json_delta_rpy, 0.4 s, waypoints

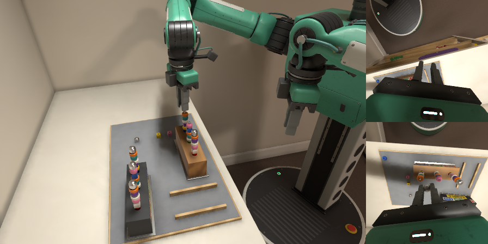R 564 -188 193, 0 1 -100, 10 100 1, 17. L 454 103 241, 1 -1 -100, 71 71 0, 20. Camera 906 372 587, -42 -70 -57, -84 54 -3

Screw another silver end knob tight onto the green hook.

{"right": {"position": {"x": 2.3, "y": 37.3, "z": 6.8}, "rotation": {"roll": 0.0, "pitch": -0.2, "yaw": 28.1}, "grip": 0.10}, "left": {"position": {"x": -0.1, "y": 0.0, "z": -0.1}, "rotation": {"roll": 0.0, "pitch": -0.1, "yaw": 0.0}}}
